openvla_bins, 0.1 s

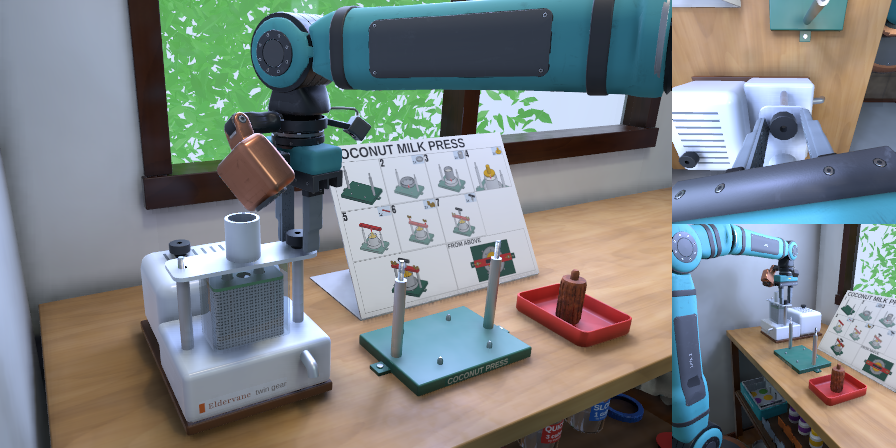R -48 15 698, -2 94 33, 68 25 -69, 40. Camera 1265, 2 -95 -32

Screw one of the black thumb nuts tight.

128 128 128 128 162 140 2
